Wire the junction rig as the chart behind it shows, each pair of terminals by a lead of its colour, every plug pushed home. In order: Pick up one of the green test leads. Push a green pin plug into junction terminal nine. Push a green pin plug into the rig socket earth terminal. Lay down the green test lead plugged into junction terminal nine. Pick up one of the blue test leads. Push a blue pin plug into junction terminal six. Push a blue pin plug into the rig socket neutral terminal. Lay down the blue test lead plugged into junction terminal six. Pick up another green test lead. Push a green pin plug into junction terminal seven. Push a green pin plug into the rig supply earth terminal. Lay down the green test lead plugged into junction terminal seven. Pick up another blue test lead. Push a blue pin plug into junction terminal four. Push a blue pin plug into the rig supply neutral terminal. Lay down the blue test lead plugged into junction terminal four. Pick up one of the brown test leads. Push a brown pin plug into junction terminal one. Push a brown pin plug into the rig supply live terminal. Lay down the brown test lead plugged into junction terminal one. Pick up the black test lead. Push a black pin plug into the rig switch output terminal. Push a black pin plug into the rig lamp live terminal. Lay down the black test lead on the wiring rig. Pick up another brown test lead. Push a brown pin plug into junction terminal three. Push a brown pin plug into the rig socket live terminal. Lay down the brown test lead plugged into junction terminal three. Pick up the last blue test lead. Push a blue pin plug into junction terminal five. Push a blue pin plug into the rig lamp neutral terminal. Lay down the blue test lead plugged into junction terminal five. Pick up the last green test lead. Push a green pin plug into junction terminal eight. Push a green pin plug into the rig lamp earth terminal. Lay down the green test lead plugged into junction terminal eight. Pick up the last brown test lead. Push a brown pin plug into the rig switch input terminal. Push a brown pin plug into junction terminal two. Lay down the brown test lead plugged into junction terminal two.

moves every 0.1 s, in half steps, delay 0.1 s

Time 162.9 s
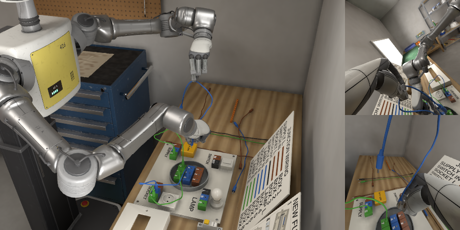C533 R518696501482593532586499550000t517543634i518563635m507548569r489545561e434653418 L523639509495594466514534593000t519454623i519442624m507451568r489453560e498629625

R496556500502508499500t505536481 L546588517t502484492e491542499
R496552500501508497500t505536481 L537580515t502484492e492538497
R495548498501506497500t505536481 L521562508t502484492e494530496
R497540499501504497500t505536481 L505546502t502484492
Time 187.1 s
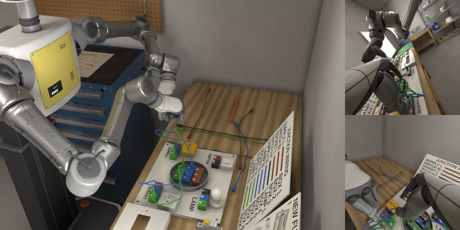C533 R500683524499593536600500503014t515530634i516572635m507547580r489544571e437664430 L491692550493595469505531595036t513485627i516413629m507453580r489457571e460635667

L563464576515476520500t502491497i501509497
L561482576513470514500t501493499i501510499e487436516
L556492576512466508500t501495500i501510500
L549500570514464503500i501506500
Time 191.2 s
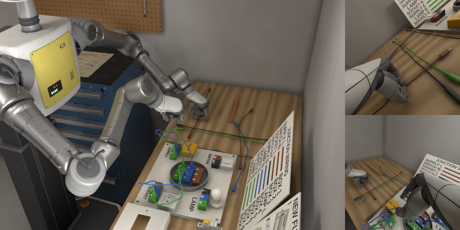C533 R501683524499593536600500503014t515530634i516572635m507547580r489544571e436664430 L532737600500600499409501542000t518458622i520441623m507453580r489457571e443661665

Lt501496500i500504500
L496502500t501496500
Lt501495500i500504500
Lt501494500
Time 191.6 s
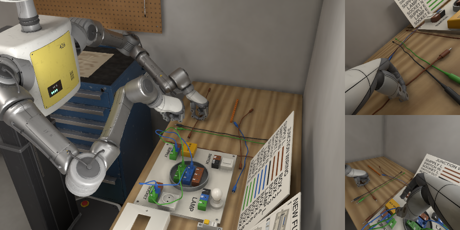C533 R500683524499593536600500503014t515530634i516572635m507547580r489544571e436664430 L532737600500600499409501542000t519456623i520443624m507453580r489457571e443661665

Lt500496498i500503498m500500499
L496504502t501489495i501510495m500500497r500500498
Lt502484492i503515491m500500496r500500497
Lt502483492i503516491r500500497
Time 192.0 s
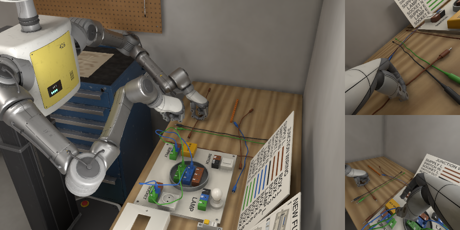C533 R501683524499593536600500503014t515530634i516572635m507547580r489544571e436664430 L532737600500600499409501542000t519455623i519443624m507453578r489457569e443661665

Lt502483492m500500497r500500497
L496502500t502483492m500500497r500500497
Lt502483492m500500497r500500497
Lt502484492m500500497r500499497
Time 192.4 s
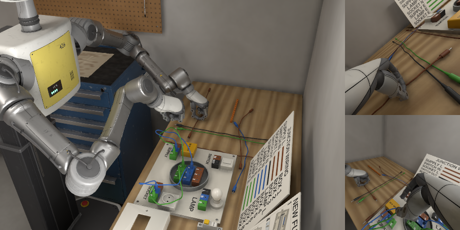C533 R501683524499593536600500503014t515530634i516572635m507547580r489544571e437664430 L532737601500600500409501542000t519454623i520443624m507453574r489456566e443661665

L496500500t502484492m500500497r500499497
L496492500t502484492m500500497r500499497
L496482500t502484492m500500497r500499497
L497464499t502484492m500499497
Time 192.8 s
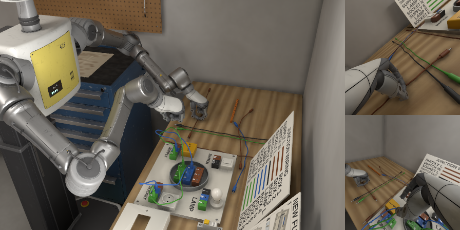C533 R501683524499593536600500503014t515530634i516572635m507547580r489544571e436664430 L531736601500600500409500542000t519454623i520443624m507453570r489455562e443660666

L497448497500502500500t502484492r500499499
L498430494500508500500t502484492m500499499r500499499
R497498499 L495414489499514498500t502484492m500499499
L496396486497520497500t502484492
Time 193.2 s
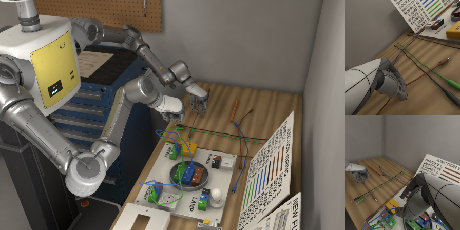C533 R501683524499593536600500503014t515530634i516572635m507547580r489544571e436664430 L531723600501600499412501547000t519454623i520443624m507452568r489454560e445650670

L496386484497524497500t502484492
L496382484497524499500t502484492
L495382483496524500500t502484492
L495380483496524500500t502484492
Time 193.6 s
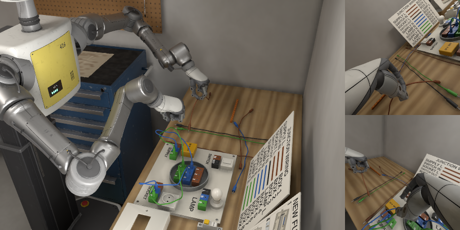C533 R501683525499593536600500503014t515530634i516572635m507547580r489544571e436664430 L531700596502600497421504561000t519454623i520443624m507451567r489454560e450626674

L495380483495522498500t502484492
L495378483495520498500t502484492
R500498496500498500500 L494380485495520498500t502484492
R513498484501492502500 L494380485497522497500t502484492
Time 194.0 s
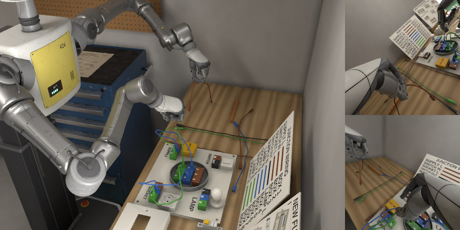C533 R501683524499593536600500503014t515530634i516572635m507547580r489544571e436664429 L530675593503600493431507572000t519454623i520443624m507451567r489454560e451600673

R527496467501486506500 L495380483496520495500t502484492
R544494451502480510500 L493380479494520496500t502484492
R556492442503476512500 L494382476494520496500t502484492
R558492438502472510500 L493386468493522494500t502484492
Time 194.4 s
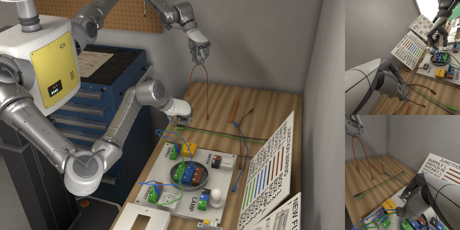C533 R509682516488593536598507517014t515530634i516572635m507547580r489544571e438656423 L530652589506599490442512581000t519454623i520443624m507451567r489454560e447584670

R558494438501470506500 L491390458491524495500t502484492
R558498438500470500500 L489398444492526497500t502484492
R558504438500470496500 L488408431492528497500t502484492
R555508440501470493500 L486424417491528495500t502484492
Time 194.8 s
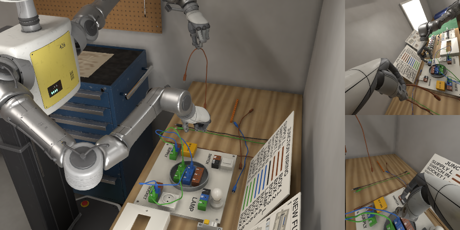C533 R521682503478592532592508538014t515530634i516572635m507547580r489544571e440646420 L528631578507598483459518589000t519454623i520443624m507451567r489454560e453591670

R552510443502472490500 L485438404490526498500t502484492e592584465
R545510446502474488500 L481454393490526498500t502484492
R537506454502476488500 L480466387492526497500t502484492
R527502467502482490500 L479478385492524497500t502484492
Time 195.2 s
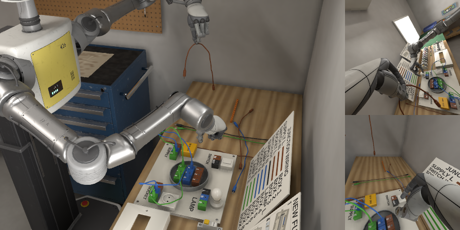C533 R531685492478593530583502555014t515530634i516572635m507547580r489544571e443643422 L525621556505597476476524594000t519454623i520443624m507451567r489454560e472606661

R515500479502488495500 L480486387493524499500t502484492
R504498490 L480492387493524499500t502484492
L479492385491524499500t502484492
L479492385491522499500t502484492
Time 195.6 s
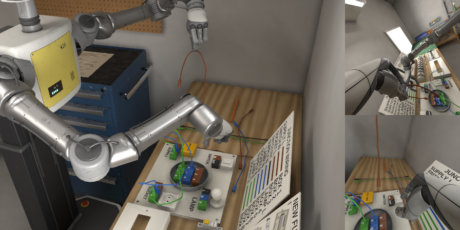C533 R534685489479593529580500560014t515530634i516572635m507547580r489544571e444643423 L522619532501596472493528596000t519454623i520442624m507451567r489454560e489614643

L480492387493522499500t502484492
L483492394493520499500t502484492
L483492405493518499500t502484492e542510410
L487494423496516500500t502484492e531506426
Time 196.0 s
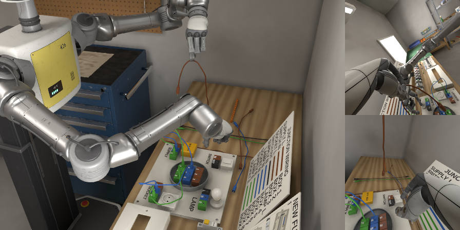C533 R534685489479593529580500559014t515530634i516572635m507547580r489544571e444643423 L518617510497595468508532594000t519454623i520442624m507451567r489454560e500618624

L489494444496512500500t502484492e522504440
L491498463497506499500t502484492
L493496479497504499500t502484492
L496498491t502484492
